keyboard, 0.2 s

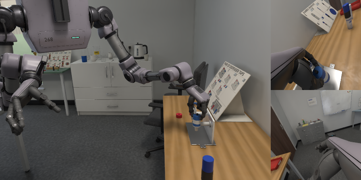R -287 236 531, 64 67 -38, -53 2 -85, 96, tips 15 -12 123, 26 105 124, 5 106 125, -16 106 122, -40 102 103. L 268 403 845, 0 100 0, -69 0 72, 17, tips 17 -23 124, 22 -67 125, 5 -44 64, -12 -41 57, -27 -39 52. Base. Camera 525, -1 30 95, 100 5 0

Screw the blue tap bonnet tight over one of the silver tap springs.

L> d1 s1 e16 x15 ring 0 -1 -1
